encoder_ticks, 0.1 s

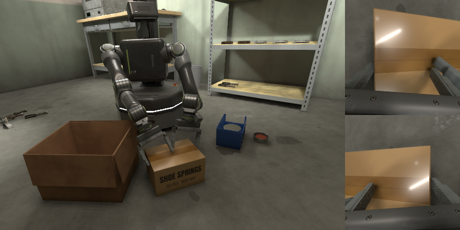R joints 62 -19 24 14 -51 -7, 684 166 140, 35 46 -82, 54 -81 -23, 110. L joints 28 18 88 25 -95 31, 606 274 142, 32 -14 -94, 35 -90 26, 110. Torso joints 20. Camera 1341 294 616, -91 -9 -39, -8 100 -4
2758,1827,2319,2211,1470,1972,110,2363,2248,3048,2331,968,2405,110,20

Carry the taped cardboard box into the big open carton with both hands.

2756,1823,2323,2229,1465,1963,110,2365,2247,3050,2347,976,2405,110,21
